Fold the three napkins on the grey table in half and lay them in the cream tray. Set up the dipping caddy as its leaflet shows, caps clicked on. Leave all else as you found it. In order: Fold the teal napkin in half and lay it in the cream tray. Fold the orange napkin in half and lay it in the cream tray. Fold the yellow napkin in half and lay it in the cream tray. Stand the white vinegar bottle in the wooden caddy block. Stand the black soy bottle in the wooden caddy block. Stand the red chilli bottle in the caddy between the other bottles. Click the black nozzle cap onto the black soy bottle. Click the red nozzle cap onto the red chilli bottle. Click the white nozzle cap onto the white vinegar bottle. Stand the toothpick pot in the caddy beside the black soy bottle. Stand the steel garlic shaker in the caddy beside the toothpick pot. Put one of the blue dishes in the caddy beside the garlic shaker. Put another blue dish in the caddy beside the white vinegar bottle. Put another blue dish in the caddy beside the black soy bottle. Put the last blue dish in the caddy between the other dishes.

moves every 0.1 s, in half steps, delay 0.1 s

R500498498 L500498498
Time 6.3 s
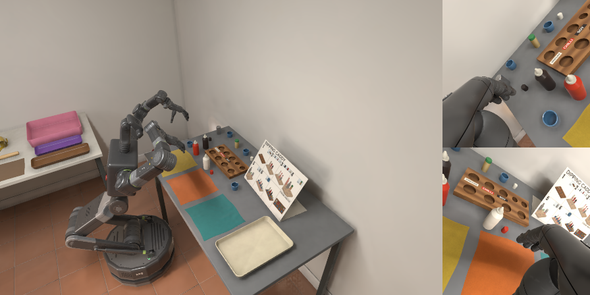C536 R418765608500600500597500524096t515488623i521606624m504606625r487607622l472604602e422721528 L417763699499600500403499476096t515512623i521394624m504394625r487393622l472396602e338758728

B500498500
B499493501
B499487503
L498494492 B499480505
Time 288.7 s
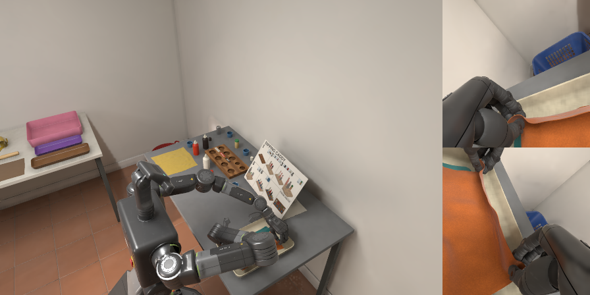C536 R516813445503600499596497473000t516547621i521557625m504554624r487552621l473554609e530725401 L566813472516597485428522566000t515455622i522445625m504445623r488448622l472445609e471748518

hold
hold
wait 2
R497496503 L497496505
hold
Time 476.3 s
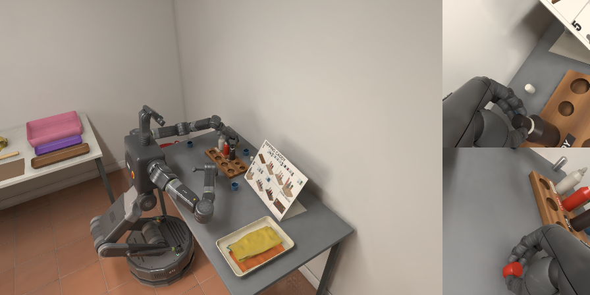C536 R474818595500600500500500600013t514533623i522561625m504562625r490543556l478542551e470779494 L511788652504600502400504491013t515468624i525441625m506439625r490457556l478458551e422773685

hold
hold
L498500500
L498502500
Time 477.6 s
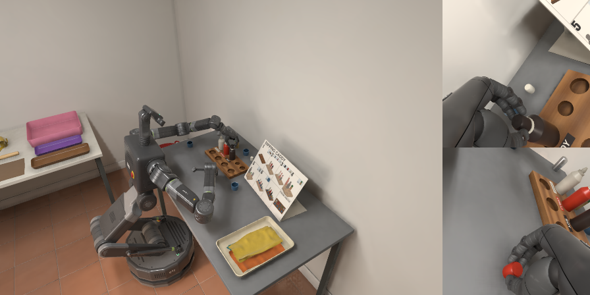C536 R474818595500600500500500600013t514533623i522561625m504562625r490543556l478542551e470779494 L511789652504600502400504491019t515471624i526437625m506436625r490457556l478458551e422773685

Li499491500r500502506l501502505
Li498495500m500496500l500501503
L496496501r500500503l501502505
L496492501498500500500r500500502
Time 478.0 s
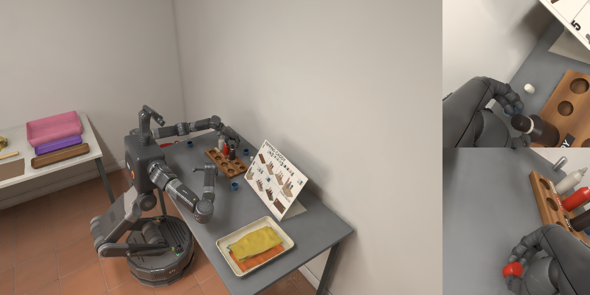C536 R474818595500600500500500600013t514533623i522561625m504562625r490543556l478542551e470779494 L511789652504600503400504491036t515478624i525427625m506426625r490460561l478460555e422773685

L497484503498500502500t500502500i500499500m500499500r500500502
L498474502498500502500m500499500r500500502l500500502
L497464503498500502500t500503500i500497500m500498500r500500502
R498494500 L489454515498500502500r500500502
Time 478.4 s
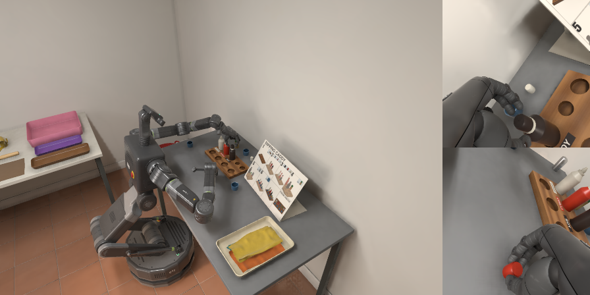C536 R474818595500600500500500600013t514533623i522561625m504562625r490543556l478542551e470779494 L511786652503600502400503491039t514480624i524426625m506426625r490460564l479461559e422770685

R498486500 L480450531498498502500t501503500i500497500m500498500
R498474502 L467456554498494502500m500498500
R497462503 L457472573497490503500t500502500m500498500e470490548
R499448506 L453486582498490502500i500499500e461498554
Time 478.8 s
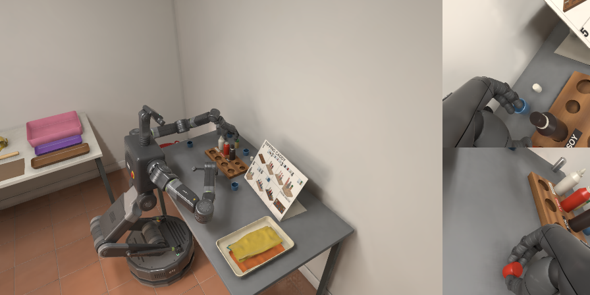C536 R474816595500600500500500600013t514533623i522561625m504562625r490543556l478542551e470778494 L508778657501600501401501490044t515482624i524423625m506424625r490460566l479461560e421767687

R501432514500502500500 L451494583498490500500t500502500i500499500m500498500
R508418527500508500500 L452496580500490500500m500499500
R513410540500514500500 L453500584500490500500i500499500m500499500
R520412553500518500500 L455500586500490502500
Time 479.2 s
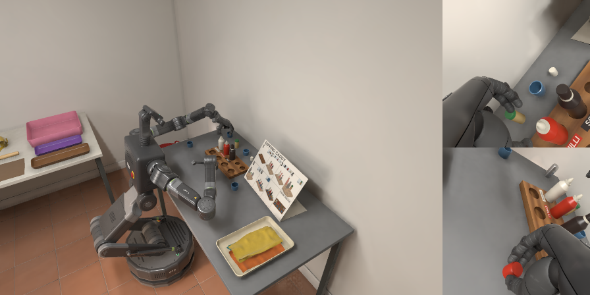C536 R474804597500600500502500600013t514533623i522561625m504562625r490543556l478542551e474777499 L500777673501600500401501483047t515484624i524422625m506422625r490460566l479461560e413768698

R522422563500518500500e550482587 L456502588500490500500t500501500i500498500m500499500
R523440567500518500500 L455498586500492500500i500499500
R521456569500520498500 L455500586500492500500i500499500m500499500
R521466575500520498500 L457500583500492500500
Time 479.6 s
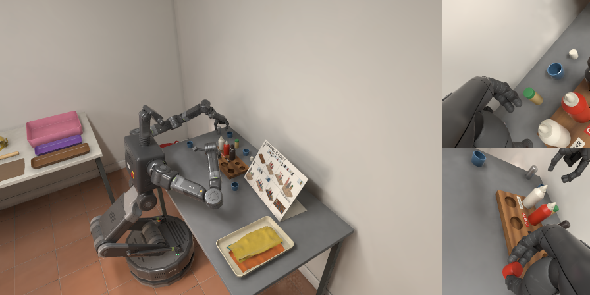C536 R479789608500600500514500599013t513533623i522561625m504562625r490543556l478542551e483774514 L492777690500600500403500477049t515485624i524421625m506421625r490460566l479461560e404770706

R520470584500520500500t503530487m501483491 L457502583500492500500t500501500i500499500m500499500
R522472591500522500500 L459502585500494500500e453498529
R523474595500522498500 L459504585500494500500t500502500i500499500m500499500
R525478597500524498500 L459506585500494502500
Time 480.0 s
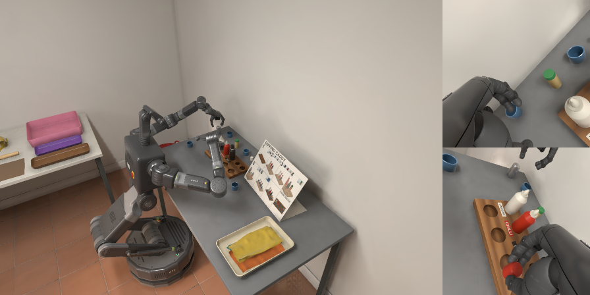C536 R485783627499600499530501596014t513532624i522561625m506562625r490543556l478542551e490770538 L483778708500600499404500472051t515486624i524420625m506420625r490460566l479461560e392771714

R528482598502522498500m500484492 L461508582500494500500i500499500m500499500
R529488596502522500500 L462508580500494500500
R533492593502522500500 L465508575502494500500
R538496590502524498500 L471506564
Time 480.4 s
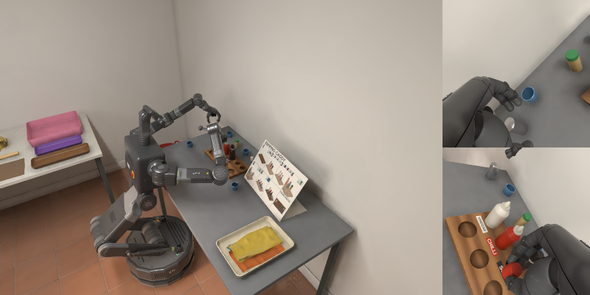C536 R490780643499600499542501591014t512532624i522561625m507562625r490543556l478542551e490767552 L477780723500600499405500468053t515487624i524419625m506419625r490460566l479461560e386772716

R542500589502524498500t506531486 L478504550
R540502581502520498500 L485502534500498500500
R536506570502514498500 L490500519
R527510549t508532486
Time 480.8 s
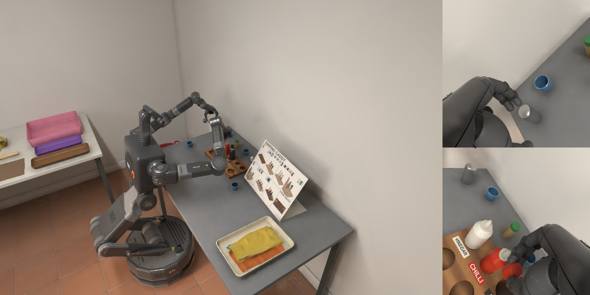C536 R497780661499600499555501584014t511532624i522560625m507562625r490543556l478542551e488763568 L473781734500600500406500466053t515487624i524419625m506419625r490460566l479461560e382772718

R518512533e490496527 L498498498
R510510516502500500500
R504506507t507525490i499485494m498488494
R500504502t506522492i499487495m498489495
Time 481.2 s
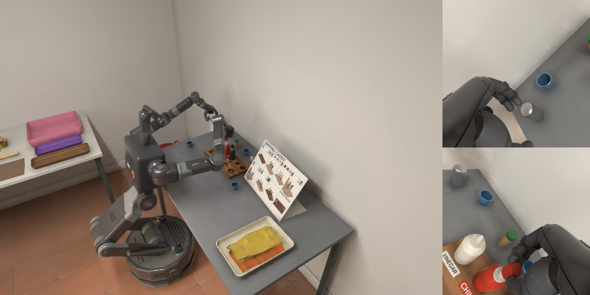C536 R502782669500600499557501582014t512532624i522561625m507562625r490543556l478542551e485762575 L472782735500600500406500466053t515487624i524419625m506419625r490460566l479461560e382772718

Rt506522492m499489495
Ri497486495 L500496498
Rt503523492i497486494m500489495
hold
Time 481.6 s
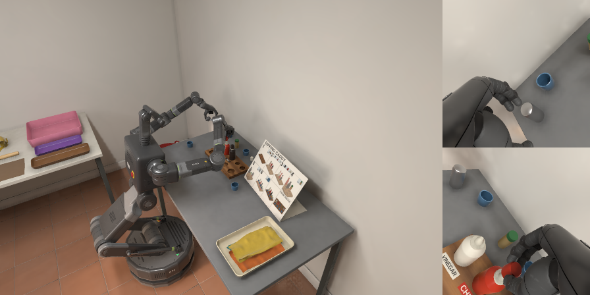C536 R502783669500600499557500582014t516532624i524561625m506561624r490543556l478542551e485763575 L472782735500600500406500466053t515487624i524419625m506419625r490460566l479461560e382772718

Rt502524491i497485494
Rt502526490m500489495
R499496496t502527490i498485494 L501496494
R501496494t502527489i498484494m500488494
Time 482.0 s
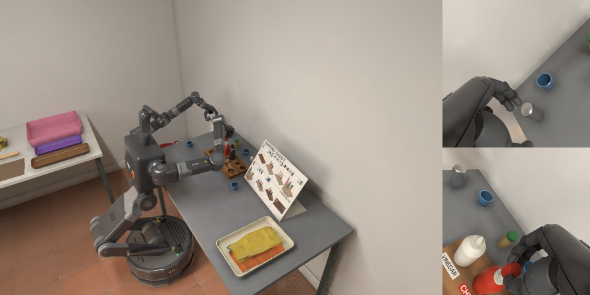C536 R502783669500600500557500582014t516531624i523561625m506561624r490543556l478542551e485763575 L472782735500600500406500466053t515487624i524419625m506419625r490460566l479461560e382772718

Rt502528489
Rt502528488i497484493m499487494 L499498496
Rt502529488i497483493
hold
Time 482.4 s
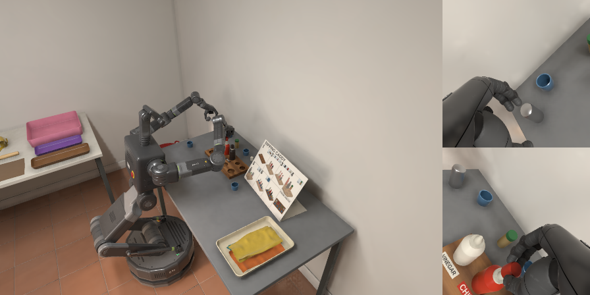C536 R502783669500600500557500582014t516532624i524560625m506561625r490543556l478542551e486763575 L473782735500600500406500466053t515487624i524419625m506419625r490460566l479461560e382772718

Rt502530487m500486493
R497500497501500496500t503531487i496482493
R497504497501500494500t503531486i496482492m500485492
R497508495500500492500t503532486
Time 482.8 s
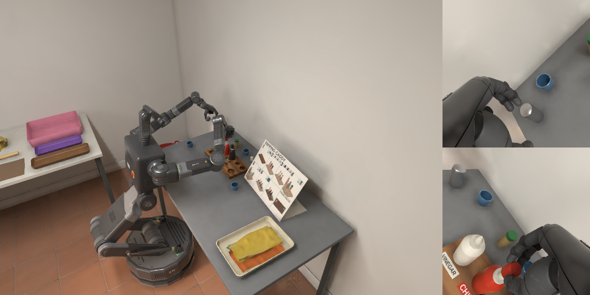C536 R502783669501600500557500582013t516532624i524560625m506561625r490543556l478542551e486763575 L473782735500600500406500466053t515487624i524419625m506419625r490460566l479461560e382772718

R499508494501500494500
R499510496
R500512498
R500514498
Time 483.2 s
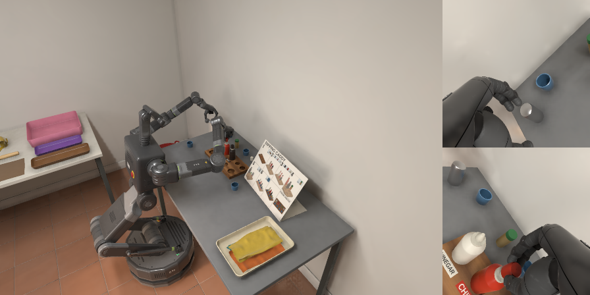C536 R502785669505600500557497582014t516532624i523560625m507561624r490543556l478542551e486764574 L473782735500600500406500466053t515487624i524419625m506419625r490460566l479461560e382772718

R499512496
R499510496
R499508496
R500508498
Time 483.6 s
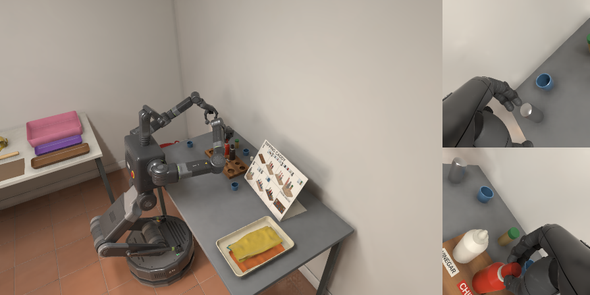C536 R502788669505600500557497582014t516532624i523560625m507561625r490543556l478542551e486766573 L473782735500600500406500466053t515487624i524419625m506419625r490460566l479461560e382772718

R500508498
R500512498
R499514496
R499516496
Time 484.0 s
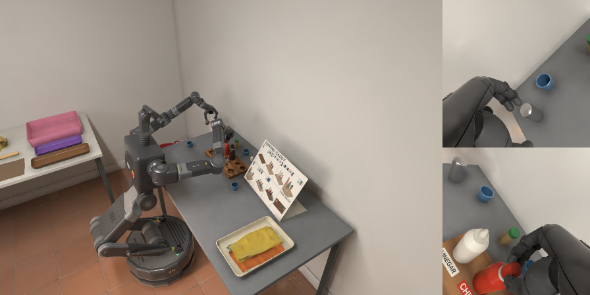C536 R502789669505600500557497582014t516531624i523560625m507561624r490543556l478542551e486766573 L472781735500600500406500466053t515487624i524419625m506419625r490460566l479461560e382772718

hold
hold
hold
R498510498
R498504498
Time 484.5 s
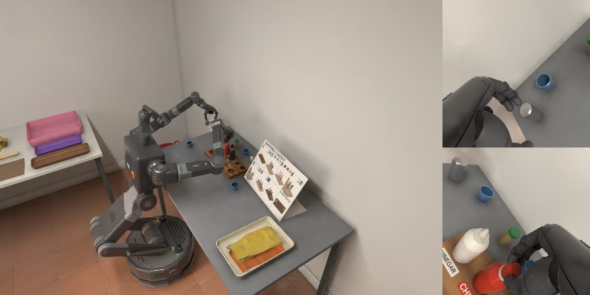C536 R502789669505600501557496582014t516531624i523560625m507561624r490543556l478542551e486767573 L472782735500600500406500466053t515487624i524419625m506419625r490460566l479461560e382772718

R498500498
R499496496
R497494497
R497492497
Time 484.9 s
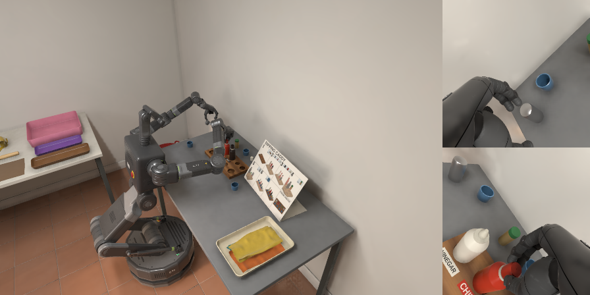C536 R502789669505600500557497582014t516532624i523560625m507561624r490543556l478542551e486766574 L473782735500600500406500466053t515487624i524419625m506419625r490460566l479461560e382772718

R498490498
R500490498
hold
R499494496
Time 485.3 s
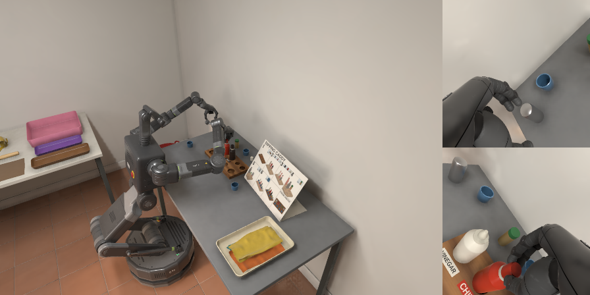C536 R502788669505600500557497582014t516532624i523560625m507561624r490543556l478542551e486766574 L473781735500600500406500466053t515487624i524419625m506419625r490460566l479461560e382772718

Rt502532485i497483493m499485493
hold
hold
hold
hold
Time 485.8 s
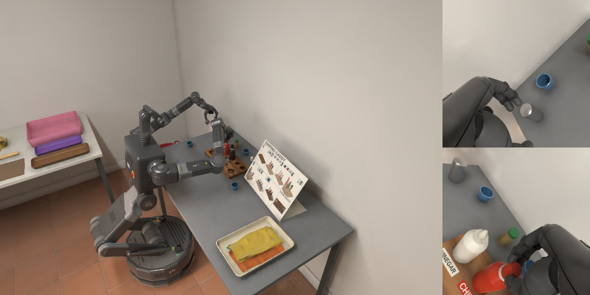C536 R502788669505600500557497582014t514532624i523561625m507562625r490543556l478542551e486766574 L473782735500600500406500466053t515487624i524419625m506419625r490460566l479461560e382772718

R500500498
R500502498
R500504498
R497502497t503525491i499486495m499488495
